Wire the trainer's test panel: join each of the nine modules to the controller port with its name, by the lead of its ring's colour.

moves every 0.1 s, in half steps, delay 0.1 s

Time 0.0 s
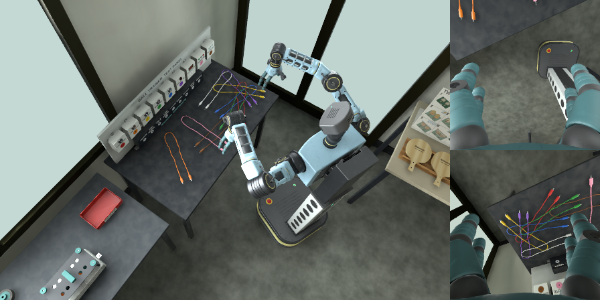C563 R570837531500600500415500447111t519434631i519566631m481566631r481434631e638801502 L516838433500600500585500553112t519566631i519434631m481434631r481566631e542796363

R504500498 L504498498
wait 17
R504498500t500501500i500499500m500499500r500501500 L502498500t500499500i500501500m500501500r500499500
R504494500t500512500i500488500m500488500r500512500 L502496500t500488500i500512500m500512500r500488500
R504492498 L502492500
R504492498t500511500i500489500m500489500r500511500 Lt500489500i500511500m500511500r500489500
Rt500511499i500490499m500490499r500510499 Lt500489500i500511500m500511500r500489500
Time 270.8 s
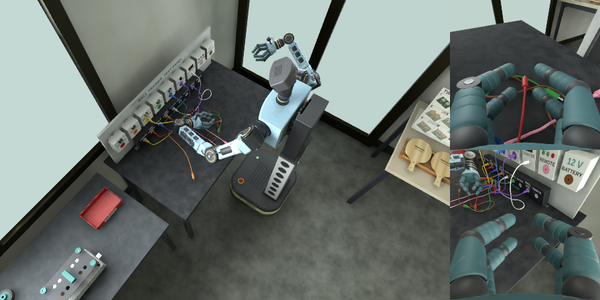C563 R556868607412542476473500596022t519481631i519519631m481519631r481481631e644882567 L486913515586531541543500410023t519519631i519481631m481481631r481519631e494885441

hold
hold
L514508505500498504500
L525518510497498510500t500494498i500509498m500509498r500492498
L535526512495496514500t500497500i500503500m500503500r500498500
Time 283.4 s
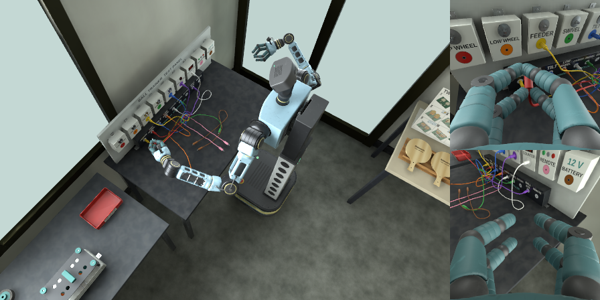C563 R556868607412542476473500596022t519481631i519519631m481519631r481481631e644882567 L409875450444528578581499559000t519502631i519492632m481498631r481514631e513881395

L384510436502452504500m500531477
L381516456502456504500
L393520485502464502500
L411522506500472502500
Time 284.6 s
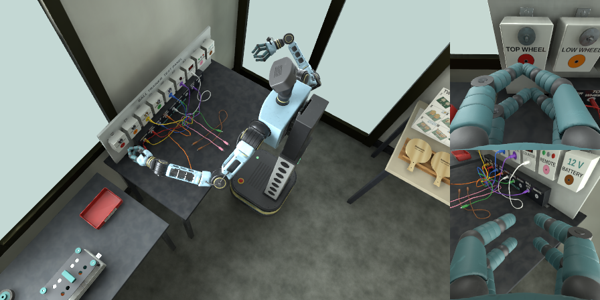C563 R555868607413542476473500596022t519481631i519519631m481519631r481481631e644882567 L381879442421526555557500582000t519503631i519493632m481502629r481513630e500877401

Lt500499499i500505497m500497500r500500499
Lt500499499
Li500504498
hold
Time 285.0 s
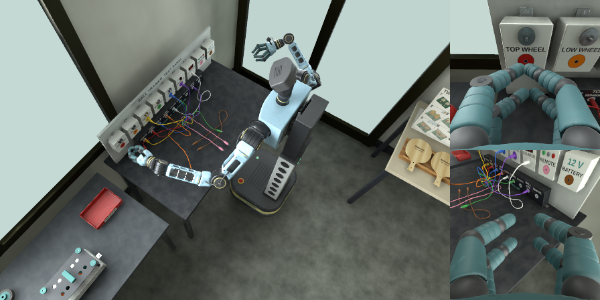C563 R555868607412542476473500596022t519481631i519519631m481519631r481481631e644882567 L381879442421526555557500582000t519506631i519493631m481498629r481513630e500877401

Lt500498499
Lm500501500r500499500
hold
hold
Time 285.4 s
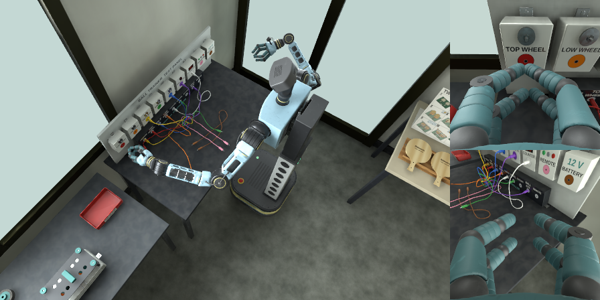C563 R555868607412542476473500596022t519481631i519519631m481519631r481481631e644882567 L381879442421526555557500582000t519506631i519493631m481498629r481513630e500877401

Lr500498500
Lm500501500
Lm500502500
hold
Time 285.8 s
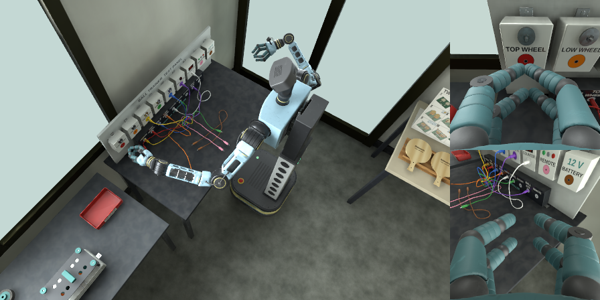C563 R555868607412542476473500596022t519481631i519519631m481519631r481481631e644882567 L381879442421526555557500582000t519506631i519493631m481498629r481513630e500877401

Lr500498499
Lt500499499
Lm500502499
Lr500497499
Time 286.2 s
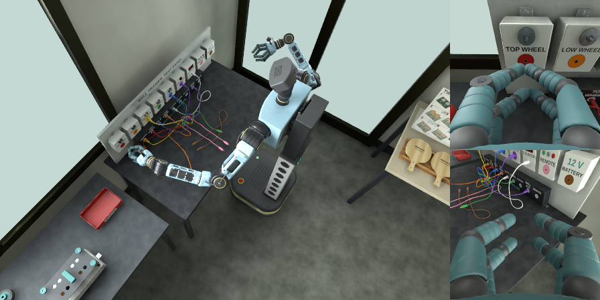C563 R555868607412542476473500596022t519481631i519519631m481519631r481481631e644882567 L381879442421526555557500582000t519506630i519493631m481499630r481513630e500877401

Lt500498499
hold
hold
hold
L523488486500504500500
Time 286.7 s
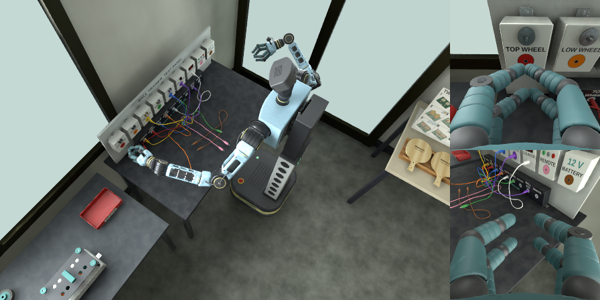C563 R555868607412542476473500596022t519481631i519519631m481519631r481481631e644882567 L381879442421526555557500582000t519507630i519493631m481499630r481512630e500877401

L546478471498512500500t500501500i500500499m500499500r500499500
L579466461498522498500t500509501i500492500m500490501r500503501
L605460463496532496500t500515500i500485500m500484501r500506501
L624460480494540494500m500484501r500506501
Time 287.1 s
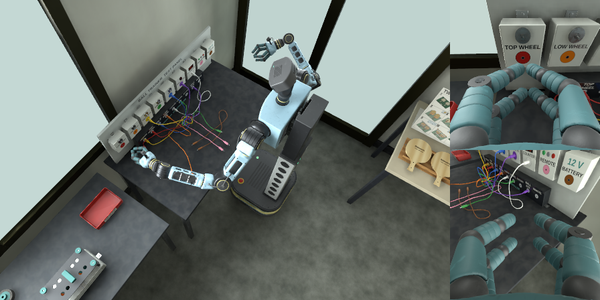C563 R555868607413542476473500596022t519481631i519519631m481519631r481481631e644882567 L389876438424527560562500579005t519511631i519490631m481494630r481513630e504877398

L634466503492548493500t500507500
L633474525492552493500i500497500
L630482541492554493500
L627486551492556495500t500499500
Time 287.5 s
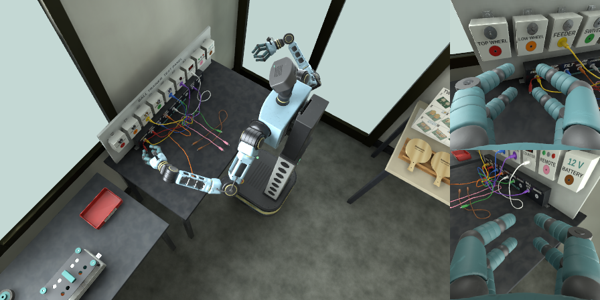C563 R555868607413542476473500596022t519481631i519519631m481519631r481481631e644882567 L408871439441532574578500562026t519521631i519479631m481481631r481518631e512878392

L627488555490556495500i500501500
L628490559490556495500
L630490561490556495500t500499500e523496486
L632490563490552497500
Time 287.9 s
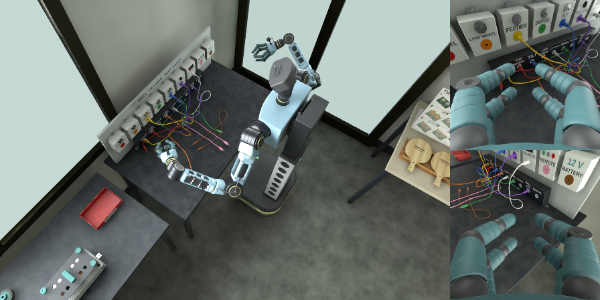C563 R555868607413542476473500596022t519481631i519519631m481519631r481481631e644882567 L428870447464537586592500538025t519520631i519480631m481481631r481519631e517878390

L632490561492548497500t500499500i500501500
L620490556494540498500
L601492547496530498500
L570496531
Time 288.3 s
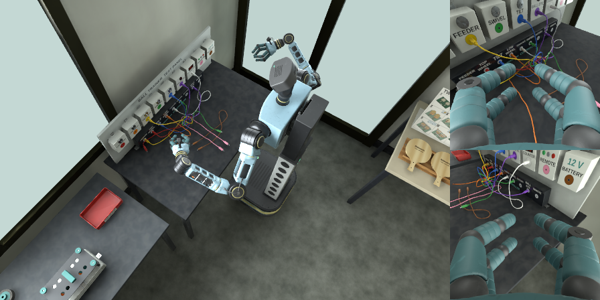C563 R556868607413542476473500596022t519481631i519519631m481519631r481481631e644882567 L447869457485541590599501516023t519519631i519481631m481481631r481519631e521879388

L539498517498510500500
hold
hold
hold
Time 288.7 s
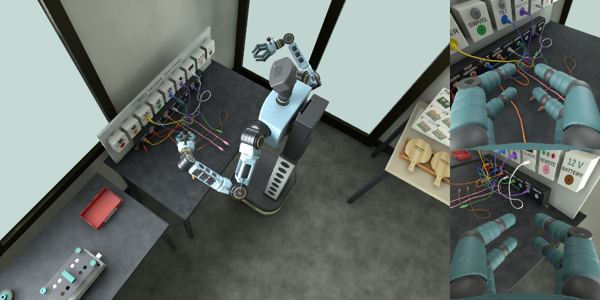C563 R556868607412542476473500596022t519481631i519519631m481519631r481481631e644882567 L454868460491542590599501510022t519519631i519481631m481481631r481519631e524879388

hold
B500502501
B502509506
B504520512
B506531519
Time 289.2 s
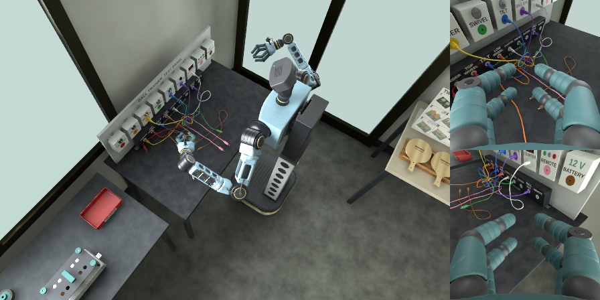C563 R553869606413542475472500596022t519481631i519519631m481519631r481481631e642882566 L453868457490543590599501511022t519519631i519481631m481481631r481519631e523879387

B507541525
B508549531
B509556535
B510562539
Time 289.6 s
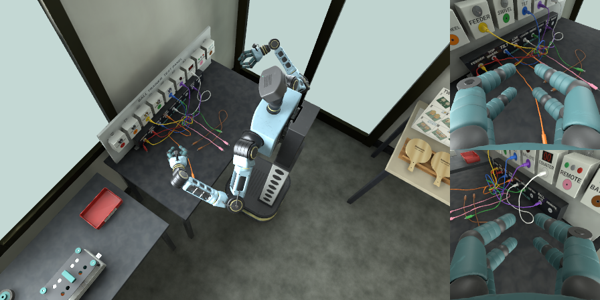C563 R530868589415542468465500594022t519481631i519519631m481519631r481481631e625882558 L442868433483542589598501518022t519519631i519481631m481481631r481519631e518879371

B511566541
B511568543
B511568543
B511567542
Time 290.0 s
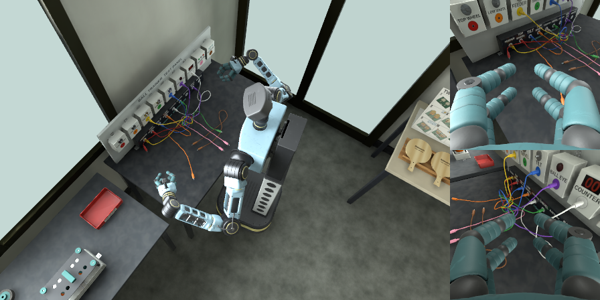C563 R497868560419542458454500589022t519481631i519519631m481519631r481481631e596882542 L429868395472542586595500530022t519519631i519481631m481481631r481519631e512879344

B511564539
B510559537
B509552533
B508544528
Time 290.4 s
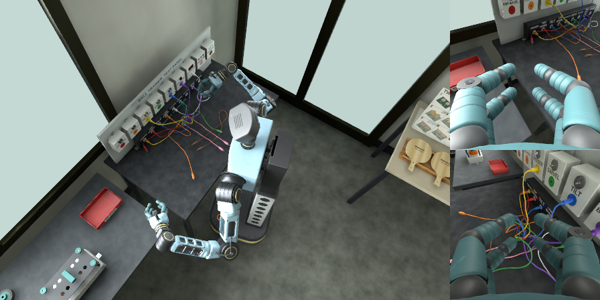C563 R470868530425542449444500583022t519481631i519519631m481519631r481481631e570882522 L421869358463542583591500541022t519519631i519481631m481481631r481519631e510879316

B506536522
B504526516
B503515509
hold
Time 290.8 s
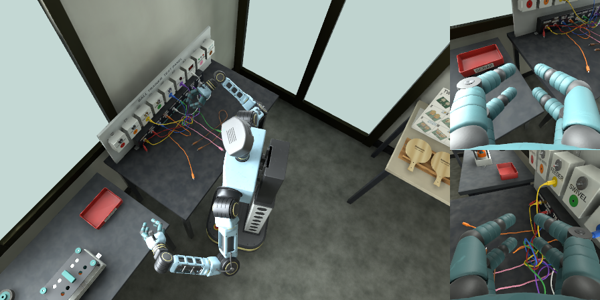C563 R458868512428542445439500580022t519481631i519519631m481519631r481481631e556882509 L418869338458542580589500546022t519519631i519481631m481481631r481519631e510879299

hold
hold
hold
hold
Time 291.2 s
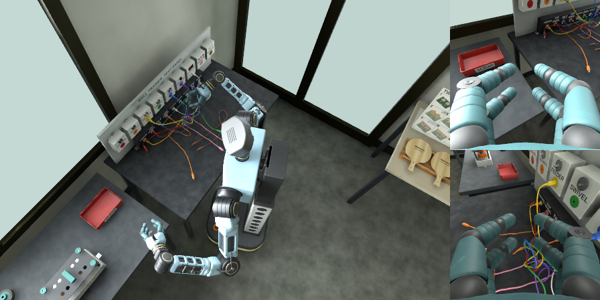C563 R458868513428542445439500579022t519481631i519519631m481519631r481481631e554882508 L419868339458542580589501546022t519519631i519481631m481481631r481519631e510879298

hold
hold
hold
L496506526
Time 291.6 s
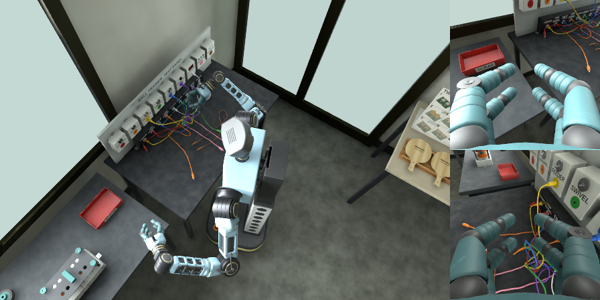C563 R457868512428542445439500579022t519481631i519519631m481519631r481481631e554882508 L418868338458542580589501546022t519519631i519481631m481481631r481519631e510879298

L490514551
L482524585502500500500
L479530607
L475534625504500502500
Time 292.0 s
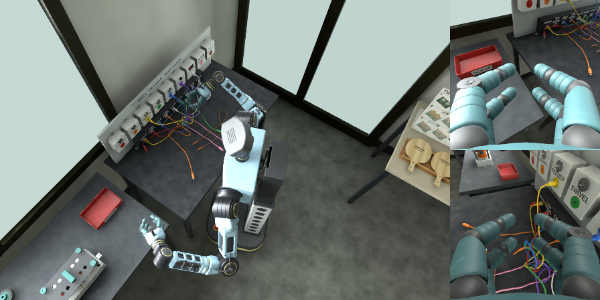C563 R458868512428542445439500579022t519481631i519519631m481519631r481481631e554882508 L416871346458542580589500546022t519519631i519481631m481481631r481519631e509880298

L475536633
L475538637504500504500
L475538639
L475538639504500502500
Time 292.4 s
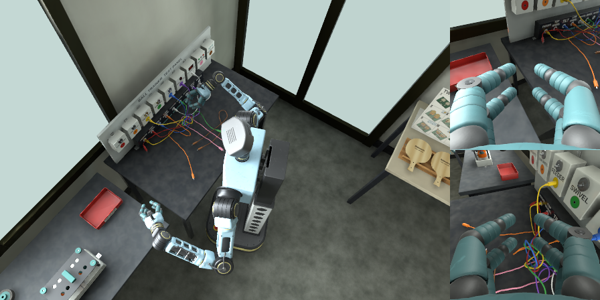C563 R457868513428542445439500579022t519481631i519519631m481519631r481481631e554882508 L412877366458541581589500546022t519519631i519481631m481481631r481519631e504881300

L472538640506500502500
L474540641
L472540640506500502500
L474538641504500504500
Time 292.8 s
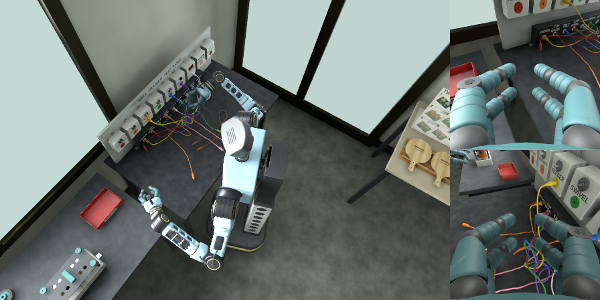C563 R457868513428542445439500579022t519481631i519519631m481519631r481481631e554882508 L407883388458539582589500546022t519519631i519481631m481481631r481519631e495884304

L474538641504500504500
L474538641504500504500
L474538641504500502500
L472538640504500502500
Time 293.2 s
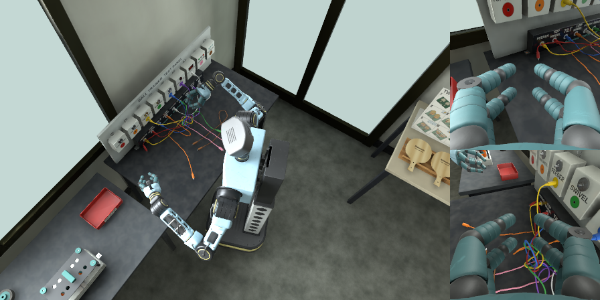C563 R457868513428542445439500579022t519481631i519519631m481519631r481481631e554882508 L403889409457536583589500546022t519519631i519481631m481481631r481519631e486891317

L472538640504500502500
L472538640504500502500
L474538641504500502500
L475540639504500502500
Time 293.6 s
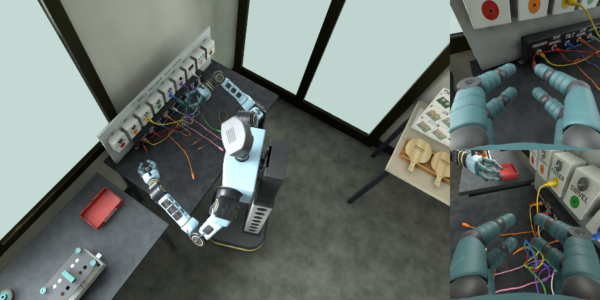C563 R457868513428542445439500579022t519481631i519519631m481519631r481481631e554882508 L398895430457534584589500546022t519519631i519481631m481481631r481519631e479895333

L475542639504500502500
L473548632
L474554622502500502500
L475558599
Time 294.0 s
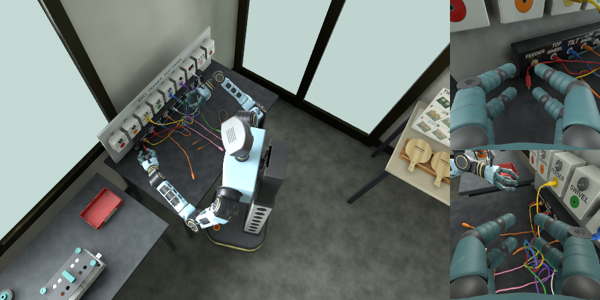C563 R458868513428542445439500579022t519481631i519519631m481519631r481481631e554882508 L393902452457532584589500546022t519519631i519481631m481481631r481519631e473894351

L479558573
L487542543
L493524520
L498510506500498500500
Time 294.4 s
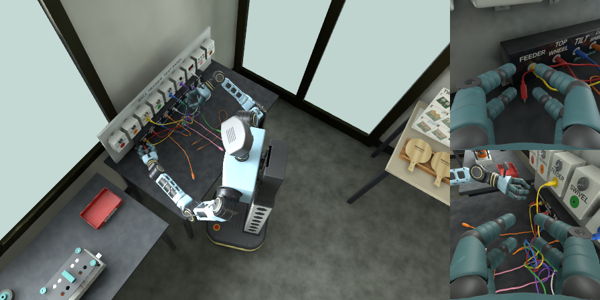C563 R457868513428542445439500579022t519481631i519519631m481519631r481481631e554882508 L390910463457531585589500546022t519519631i519481631m481481631r481519631e469890362

hold
hold
hold
L498514506
L495530514502500500500
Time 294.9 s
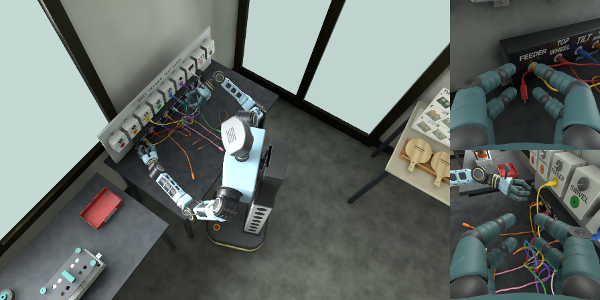C563 R458868513428542445439500579022t519481631i519519631m481519631r481481631e554882508 L390911464456531584589500546022t519519631i519481631m481481631r481519631e469890364

L491542519
L489548521
L487544519
L489538517
